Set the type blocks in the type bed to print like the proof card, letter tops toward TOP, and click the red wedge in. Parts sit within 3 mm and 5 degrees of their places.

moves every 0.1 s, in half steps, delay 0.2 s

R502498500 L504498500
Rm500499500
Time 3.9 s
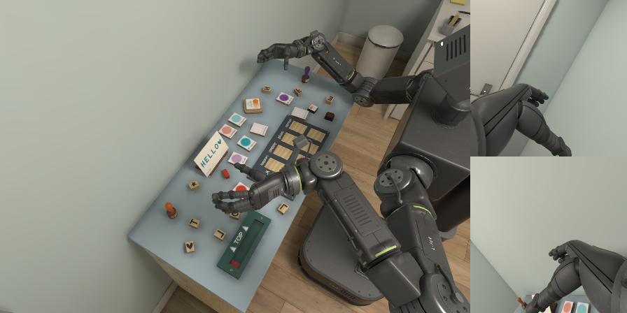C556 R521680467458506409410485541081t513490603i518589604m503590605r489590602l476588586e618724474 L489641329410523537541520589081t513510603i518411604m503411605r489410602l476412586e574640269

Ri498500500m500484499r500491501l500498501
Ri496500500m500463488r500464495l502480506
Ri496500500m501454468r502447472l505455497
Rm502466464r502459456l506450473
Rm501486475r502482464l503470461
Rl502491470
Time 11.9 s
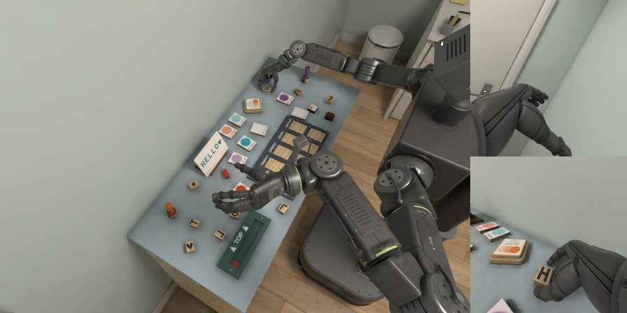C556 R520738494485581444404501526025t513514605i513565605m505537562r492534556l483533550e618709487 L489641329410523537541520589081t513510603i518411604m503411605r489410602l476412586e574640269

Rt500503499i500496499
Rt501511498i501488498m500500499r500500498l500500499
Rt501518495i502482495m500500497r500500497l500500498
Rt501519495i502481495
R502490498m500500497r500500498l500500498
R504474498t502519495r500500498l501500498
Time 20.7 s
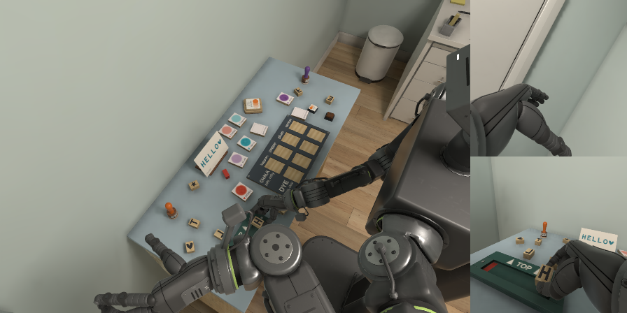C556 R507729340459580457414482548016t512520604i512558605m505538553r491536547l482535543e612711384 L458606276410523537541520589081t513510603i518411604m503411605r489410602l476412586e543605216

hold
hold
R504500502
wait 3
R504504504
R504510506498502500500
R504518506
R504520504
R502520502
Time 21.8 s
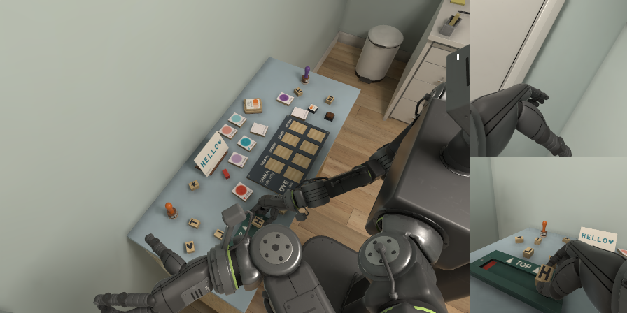C556 R508730341459580457415482549016t512520604i512558605m505538553r491536547l482535543e612711384 L458606276410523537541520589081t513510603i518411604m503411605r489410602l476412586e543605216

R502516502
R504512500
R508508498498500500500
R506506500494500492500
R502506504490500484500
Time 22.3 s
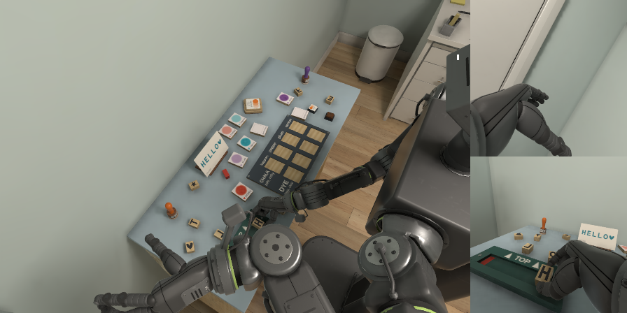C556 R508733341458580457415482549016t512520604i512558605m505538553r491536547l482535543e614712383 L458606276410523537541520589081t513510603i518411604m503411605r489410602l476412586e543605216

R498508506488500476500t501518495
R498508506488500476500
R500504504490500482500
hold
R502500502
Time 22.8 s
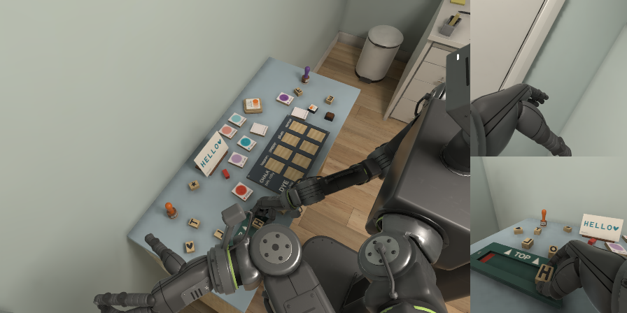C556 R508735342468581451414497550016t512520604i512559605m505538553r491536547l482535543e611711385 L458606276410523537541520589081t513510603i518411604m503411605r489410602l476412586e543605216

hold
hold
R502500502t500513497i502485496
R502502502t500505499i501495499
Rt500499500i500501500
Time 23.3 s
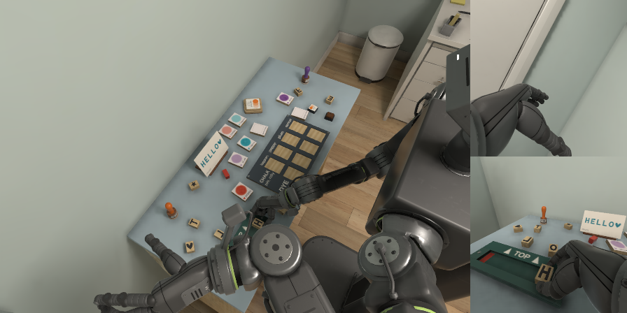C556 R508735342470581449414500550016t512520604i512559605m505538553r491536547l482535543e609711385 L458606276410523537541520589081t513510603i518411604m503411605r489410602l476412586e543605216

R504500502t500499500i500501500
R502498500t500498500i500502500
R502496500t500498500i500502500
R502482502t500494500i500506500m500500502r500499501l500500501
R504466506t499492500i500507500m500499505r500498503l501498502e492498510
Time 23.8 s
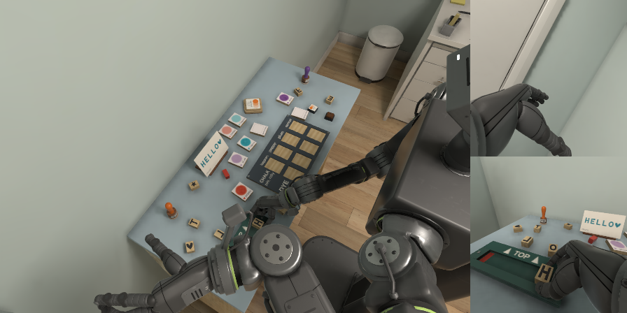C556 R508735342470581449414500550020t513517604i512562605m505538553r491536547l482535543e609711385 L458606276410523537541520589081t513510603i518411604m503411605r489410602l476412586e543605216

R510448524500506500500t499494500i500505500m500498506r500499505l500499504e498498516
R519436548500514500500t500497500m500499506l500499503e508498520
R530440581500526500500m500500505r500500502e530498523
R540452609502534500500r500500502l500500501e549496529
R549468629502540500500l501500501e563494533
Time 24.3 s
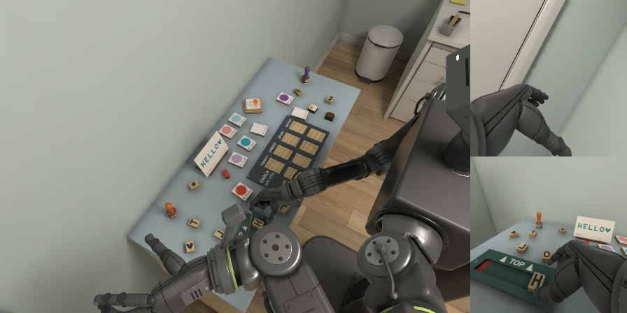C556 R510726349467581451417500556030t512510604i512568605m505536561r491534552l482533547e611711388 L458606276410523537541520589081t513510603i518411604m503411605r489410602l476412586e543605216

R555478639502544500500r500500502l501500501e569492533
R559488641500544498500r500500502l501500501e573490531
R561492641500546498500l500500501e573486529
R563494639500546498500l500500501e571482527
R565496637502546500500r500500501l500500502e570480525
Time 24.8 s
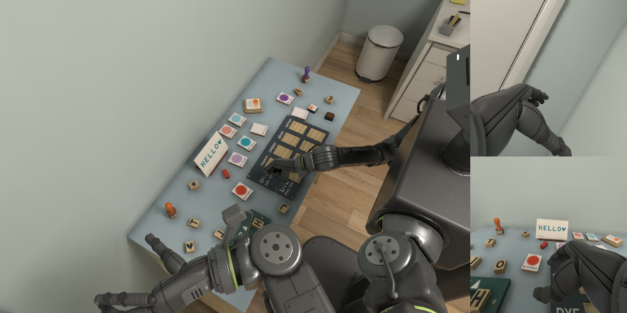C556 R519721374456581462435500576030t513510604i512568605m505536562r491534554l482533548e622710394 L458606276410523537541520589081t513510603i518411604m503411605r489410602l476412586e543605216

R569498635502546500500e570478521
R573500635502546500500e568476519
R577500633502548498500e566474515
R581500630502548498500e564472513
R583500628502548498500e562472509
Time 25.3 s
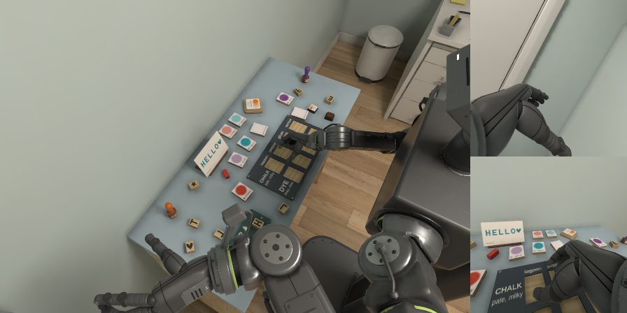C556 R534720405446582479465501594030t513510604i512568605m505536562r491534556l482533550e640704400 L458606276410523537541520589081t513510603i518411604m503411605r489410602l476412586e543605216

R586502626502546498500e560472505
R588502622502546498500e556472503
R592502620502546498500e552474499
R594502620502548498500e546474497
R596504618502548498500e540478495
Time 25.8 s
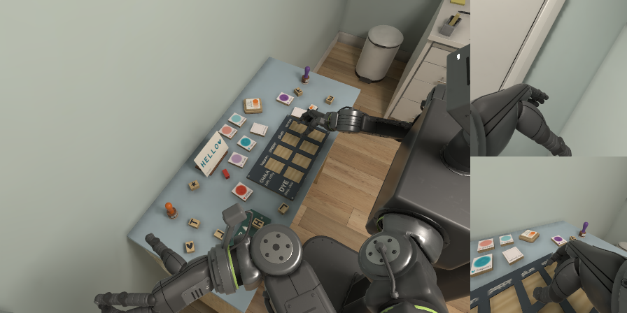C556 R550720429443582496494501600030t513510604i512568605m505536562r491534556l482533550e650699402 L458606276410523537541520589081t513510603i518411604m503411605r489410602l476412586e543605216

R598506618502548498500e534480493
R598508616502546500500e528484491
R600510614500546500500e522488492
R598516610500546498500e514492494
R590522598500542498500e506498496
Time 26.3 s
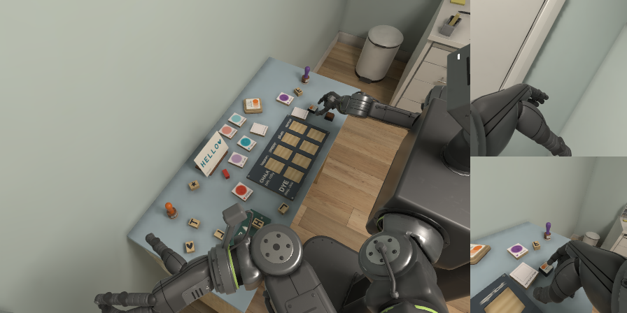C556 R569721454445582514526501597030t513510604i512568605m505536562r491534556l482533550e658694401 L458606276410523537541520589081t513510603i518411604m503411605r489410602l476412586e543605216

R578528585502536498500e502502496
R557530559502526498500
R539530537502518498500
R520524520
R510514510
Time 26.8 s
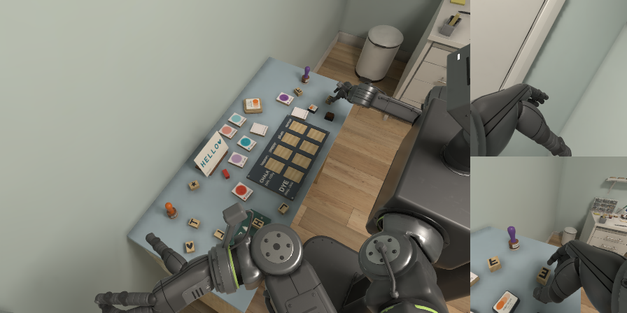C556 R586726472451583527549500587030t513510604i512568605m505536562r491534556l482533550e660693400 L458606276410523537541520589081t513510603i518411604m503411605r489410602l476412586e543606216

R504506504
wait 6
R500500498
hold
hold
hold
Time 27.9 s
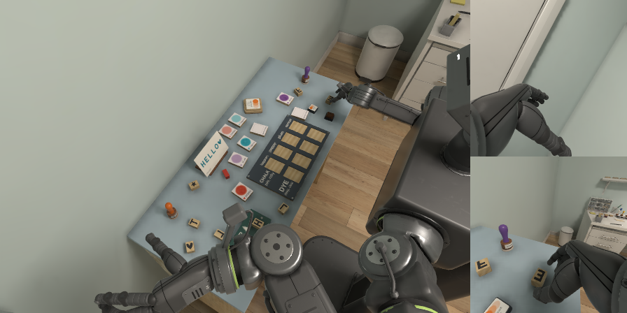C556 R587729474452583529552500585030t513510604i512568605m505536562r491534556l482533550e660694399 L458606276410523537541520589081t513510603i518411604m503411605r489410602l476412586e543606216

R498508506500502500500
R496518512
R494530520498504500500
R494538522498504500500
R496540518498504498500
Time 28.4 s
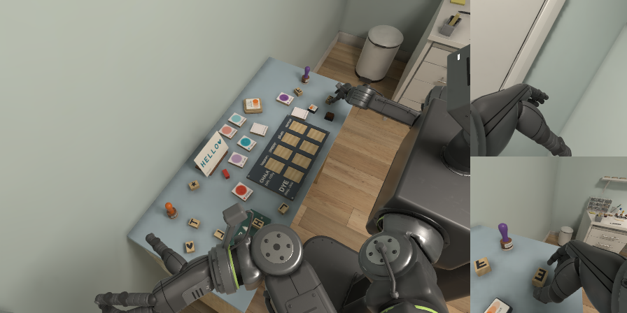C556 R587731475453583530553500585030t513510604i512568605m505536562r491534556l482533550e659695399 L458606276410523537541520589081t513510603i518411604m503411605r489410602l476412586e543606216

R496534512
R500522506
R500510502500502500500
Re500498502
hold
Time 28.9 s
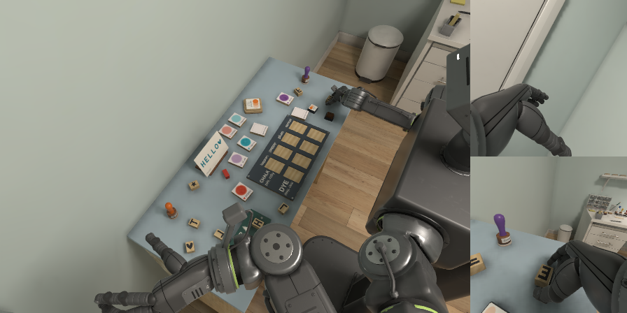C556 R586737478454584530554500584030t513510604i512568605m505536562r491534556l482533550e654697400 L458606276410523537541520589081t513510603i518411604m503411605r489410602l476412586e543606216

R502500500
hold
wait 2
Rt500506500i500494500
Rt500512500i500489500
Rt500505500i501495500
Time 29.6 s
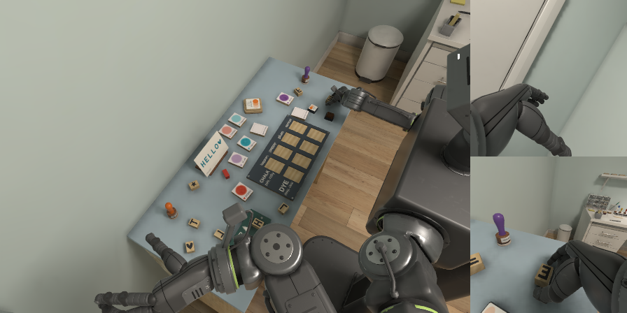C556 R586738478454584530555500584030t513510604i512568605m505536562r491534556l482533550e654697400 L458606276410523537541520589081t513510603i518411604m503411605r489410602l476412586e543605216

Rt500499500i500499500
Rt500501500i500496500
Rt501510498i501489498m500500499r500500498l500500498
Rt501518496i502482495m500500497l501500498
Rt502519495i503481494r500500497l501500498
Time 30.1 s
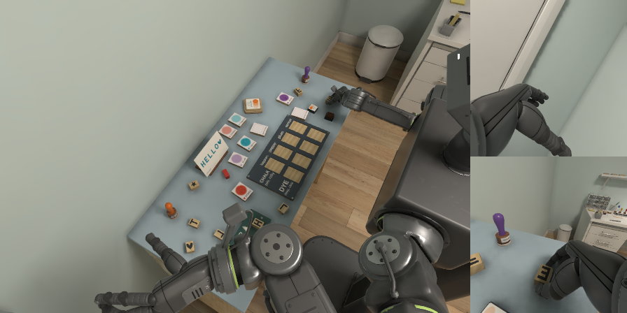C556 R586738478454584530555500584019t513517604i513560605m505536562r491534556l482533550e654697400 L458606276410523537541520589081t513510603i518411604m503411605r489410602l476412586e543605216

R500492498t502519495m500500497l501500498
R500476496500498500500m500500497r500500498
R492460482502494500500r500500498l500500498
R477448458502486500500m500500497r500500498l500500498e520488500
R461446429502476500500e522488496
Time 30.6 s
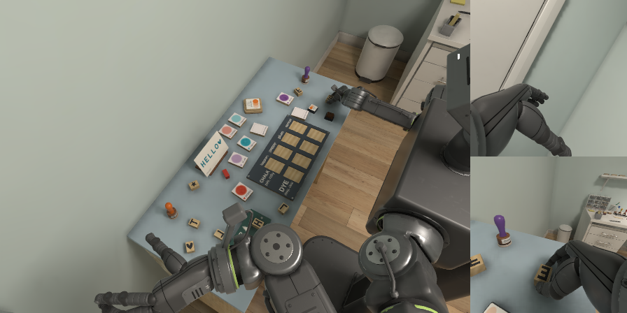C556 R586736477454584530555500584016t513519604i514558605m505536557r491534552l483533547e655697400 L458606276410523537541520589081t513510603i518411604m503411605r489410602l476412586e543605216

R444452401502466498500m500500498r500500498l500501498e524490490
R434462381504460498500e518494486
R427470371504456498500m500501498r500501498l500501498e512498484
R425478365504454500500e506502484
R425482365504454500500e498506486
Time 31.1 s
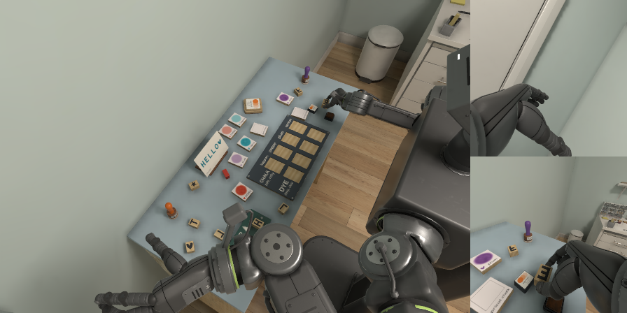C556 R576726460450584522537497593016t513519604i514558605m505536554r492534549l482534544e659695399 L458606276410523537541520589081t513510603i518411604m503411605r489410602l476412586e543605216

R425486363504454500500e492510488
R423488363504454500500r500501499l500501500e482516488
R423492363502452502500e476520488
R423492365502452502500e468524487
R423494365502452502500e462528487
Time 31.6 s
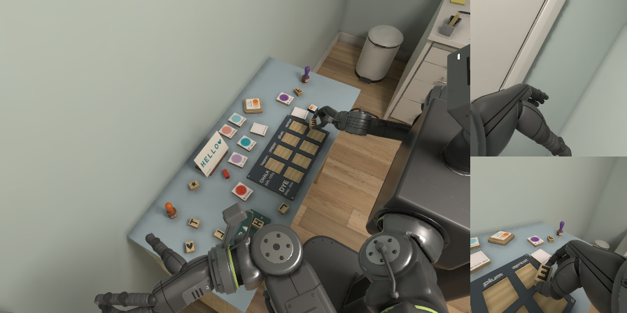C556 R560723432446584509506494600016t513519604i514558605m505537553r492535548l482535543e658697396 L458606276410523537541520589081t513510603i518411604m503411605r489410602l476412586e543605216

R423494365504452502500e454530485
R423496363504452502500e448532483
R423498363504452502500e442532481
R423498363502452502500e436530479
R421500366502454502500e432530477
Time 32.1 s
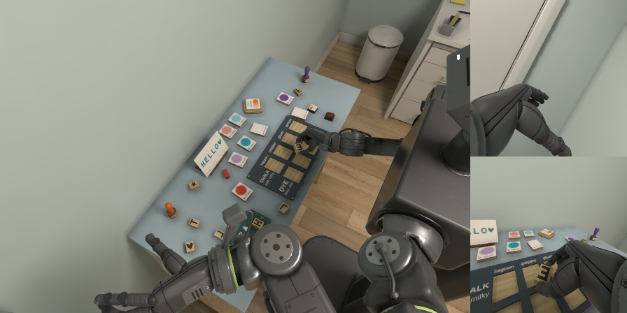C556 R543722403446584493473490596016t513519604i514558605m505537553r492536547l482535543e649703392 L458606276410523537541520589081t513510603i518411604m503411605r489410602l476412586e543606216

R421500366502454504500e426528477
R421502364502452504500e422526478
R423502363504452504500e420522478
R423504363502452504500e416518476
R423506365502452504500t503519495r500501499e414512476
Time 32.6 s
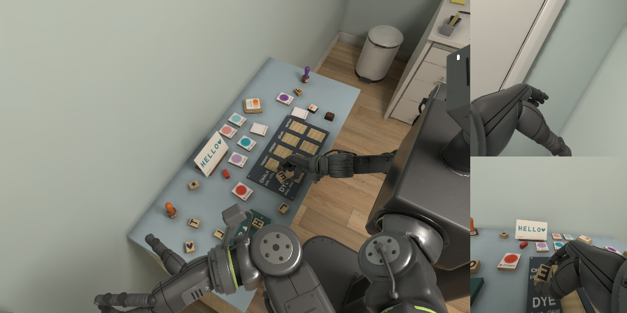C556 R527722375449583478444488582016t513519604i514558605m505537553r492536547l482535543e634709387 L458606276410523537541520589081t513510603i518411604m503411605r489410602l476412586e543605216

R423510365502452504500e412508476
R430512373502456504500e414504478
R436516387502460504500
R450518409500468504500
R465522437500476504500
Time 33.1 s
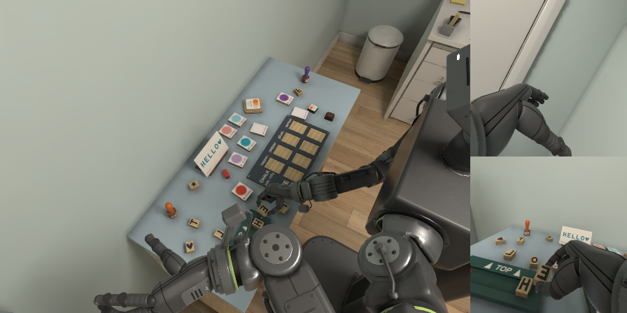C556 R511724347457583465421484560016t514519604i514558605m505537553r492536547l482535543e616712381 L458606276410523537541520589081t513510603i518411604m503411605r489410602l476412586e543605216

R479520462
R492514480500492502500
hold
hold
hold
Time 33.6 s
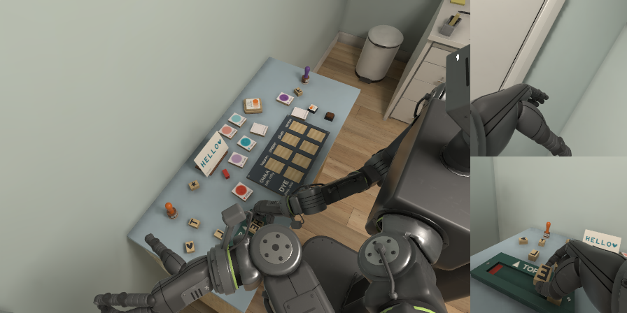C556 R505728336460583460414483549016t514519604i514558605m505537553r492536547l482535543e607712379 L458606276410523537541520589081t513510603i518411604m503411605r489410602l476412586e543605216

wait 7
R504506504498500498500
R504512508
R504520508
R502522506
R502520502
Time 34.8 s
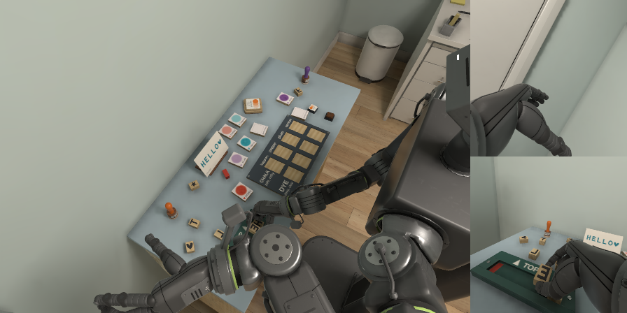C556 R505729336461583459414484548016t514519604i514558605m505537553r492536547l482535543e608712379 L458606276410523537541520589081t513510603i518411604m503411605r489410602l476412586e543605216

R504516500
R506512498
R508510498500502498500
R506508500496502492500
R502506504492500484500
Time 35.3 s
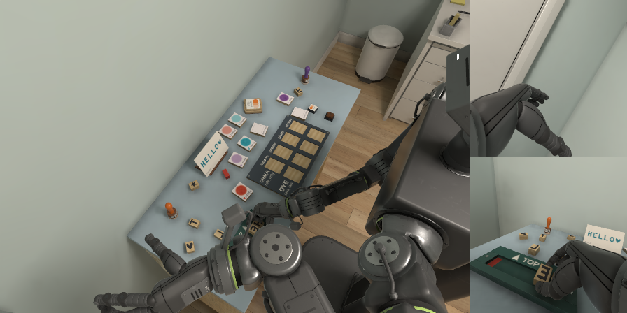C556 R505733336461583459414484548016t514519604i514558605m505537553r492536547l482535543e609712379 L458606276410523537541520589081t513510603i518411604m503411605r489410602l476412586e543605216

R498506506488500476500e472496515
R498506508486500476500
R498504506490500482500
hold
R502498502
